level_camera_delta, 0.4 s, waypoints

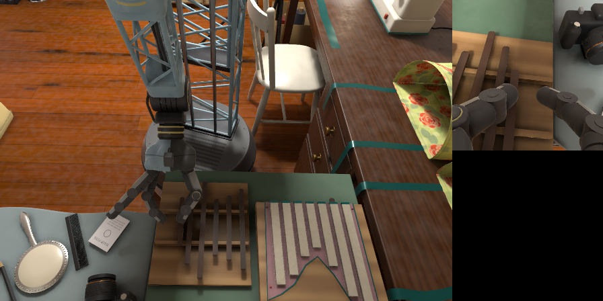R -116 637 273, 0 64 -77, -100 -5 -4, 20, tips 0 -23 176, 30 124 157, 0 20 178, -30 125 157. Camera 706, 1 81 58, 100 -2 0

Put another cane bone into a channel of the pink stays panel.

R501524502500501500501t500500500i500500500m500500500r500501499
